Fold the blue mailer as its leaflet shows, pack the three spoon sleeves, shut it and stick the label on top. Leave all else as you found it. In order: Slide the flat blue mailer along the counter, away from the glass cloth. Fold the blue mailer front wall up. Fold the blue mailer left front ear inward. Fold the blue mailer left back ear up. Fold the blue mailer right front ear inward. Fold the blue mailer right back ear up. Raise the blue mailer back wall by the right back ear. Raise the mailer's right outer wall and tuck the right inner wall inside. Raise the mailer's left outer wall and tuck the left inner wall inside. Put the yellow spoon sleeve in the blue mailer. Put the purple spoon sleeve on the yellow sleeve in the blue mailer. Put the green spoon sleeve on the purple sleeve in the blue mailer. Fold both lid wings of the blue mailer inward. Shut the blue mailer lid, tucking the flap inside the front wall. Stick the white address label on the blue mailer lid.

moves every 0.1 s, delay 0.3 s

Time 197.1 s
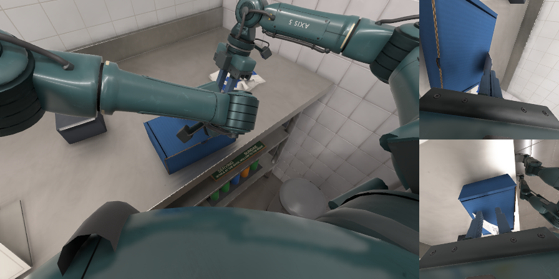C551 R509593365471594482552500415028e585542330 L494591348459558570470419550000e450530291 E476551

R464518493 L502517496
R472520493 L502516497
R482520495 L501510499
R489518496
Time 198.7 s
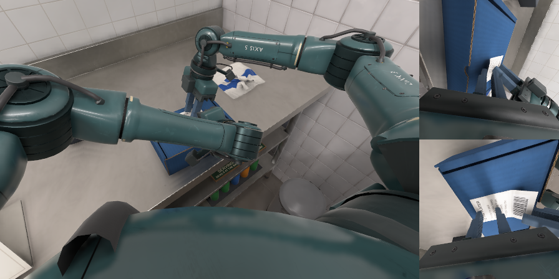C551 R487607360471594483553501415028e570549335 L496601344459559570469419550012e452538291 E476551

R502498498 L497483482
R505491495 L484484485500499500506
R513487483 L472484484
R519489471 L468482480500500500518
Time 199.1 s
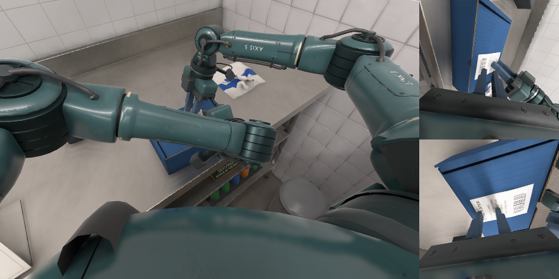C551 R487606359471594482553500415028e570548335 L498594337459559570470419551012e450536291 E476551

R515502473 L469482481
R507513483 L473484484500500500518e476475494
R502516493 L477488487e482476494
R501511498 L480489488500499500500e486478494
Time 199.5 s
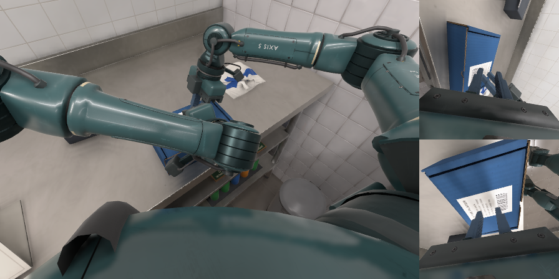C551 R492603351471594483552501415028e577547333 L488587330459559570470419550031e441532291 E476551

R500506500 L488493492e492487496
Le498493498
L499501501
hold
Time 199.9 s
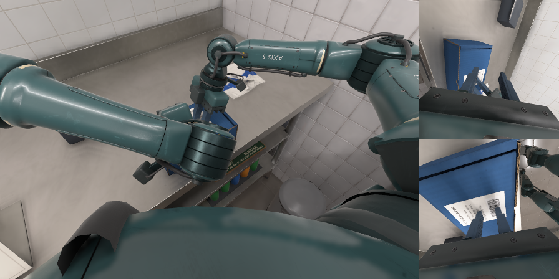C551 R493607349470594483552501415028e580549332 L479582325459559570469419550045e432523288 E476551

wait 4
L500501502
hold
hold
hold
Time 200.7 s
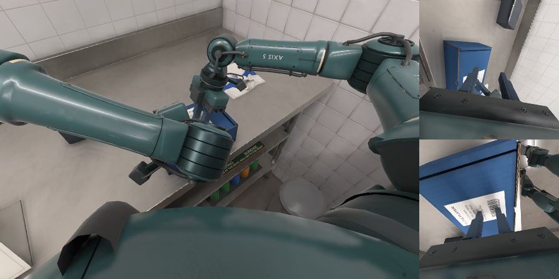C551 R493607349470594483552501415028e580549332 L478582325459559570469419550045e431521288 E476551

R503490502499500499508
R509476504499500499519
R520464511
R531463516500500500513
R540466521
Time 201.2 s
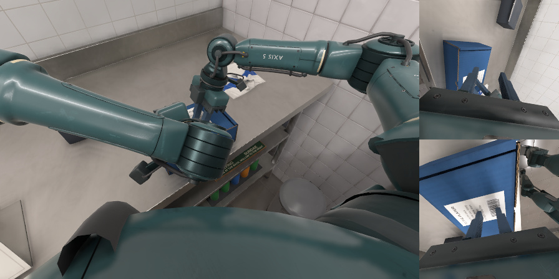C551 R494606349471594482552500415033e580548332 L478582325459559570469419550045e432521288 E476551

R543472522500500500509 L500500500
R544475522
R542476521500499500506
R536479519e513489493
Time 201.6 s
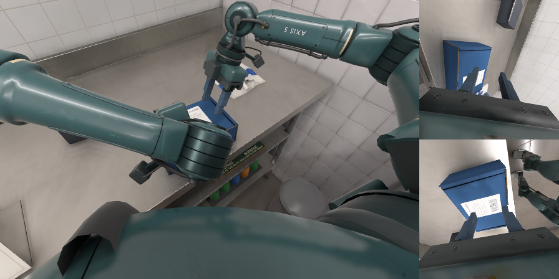C551 R507590356471594483552500415060e590541328 L478582325459559570469419550045e431521288 E476551

R528485515
R516491509
R506497503
hold
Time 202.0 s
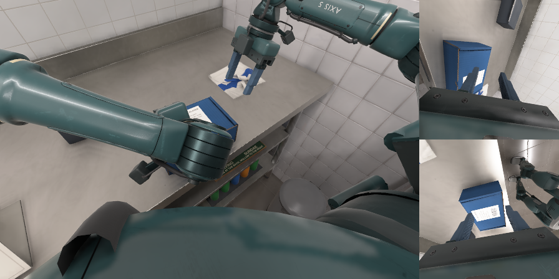C551 R522581364471594482553501415070e595538325 L478582325459559570469419550045e431521288 E476551

hold
hold
hold
R500501500
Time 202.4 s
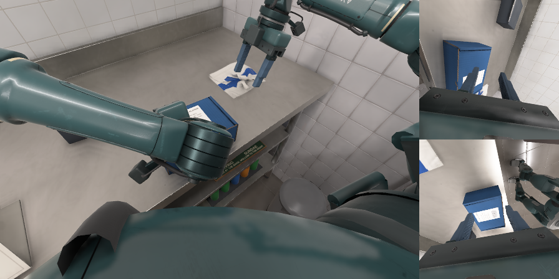C551 R526579366471594482553501415070e597537324 L478581325459559570469419550045e431521288 E476551

hold
hold
hold
hold
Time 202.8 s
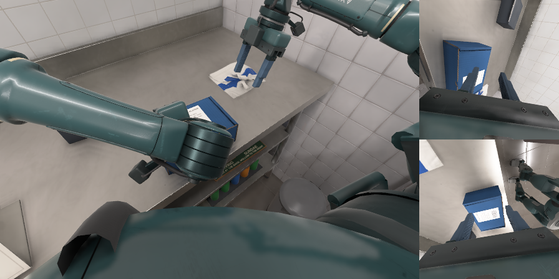C551 R526579366471594482553500415070e597537324 L478581325459559570469419550045e431521288 E476551

hold
hold
hold
hold
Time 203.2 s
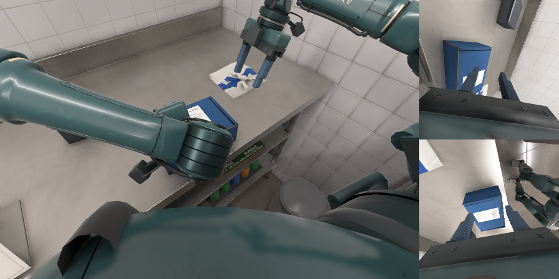C551 R526579366471594482553500415070e597537324 L478581325459559570469419550045e431521288 E476551

done
